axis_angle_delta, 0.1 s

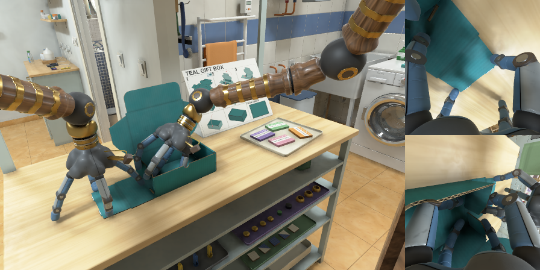R 612 82 901, 0 72 -70, 71 49 51, 69, tips 0 -44 179, 44 0 179, 0 45 179, -44 0 179. L 617 243 878, 0 0 -100, -100 -1 0, 114, tips 0 67 178, 124 0 173, 0 -66 178, -124 0 173. Base. Camera -68 329 1377, 75 -49 -44, -57 -82 -4

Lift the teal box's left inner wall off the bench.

right position: -0.1 -0.1 -0.5; rotation: -0.41 -0.22 0.88 0.3; gripper: 7.9; thumb: 0.0 -1.2 0.3; index: -0.1 -0.1 0.0; middle: -0.1 -0.1 0.0; ring: -0.1 -0.2 0.1
left position: -0.2 0.0 -0.3; rotation: 0.02 0.99 -0.11 0.3; gripper: 9.9; thumb: 0.0 -0.8 -0.1; index: -0.7 0.0 0.3; middle: 0.0 1.9 -0.3; ring: 0.5 0.0 0.3
base: 0.0 0.0 0.0
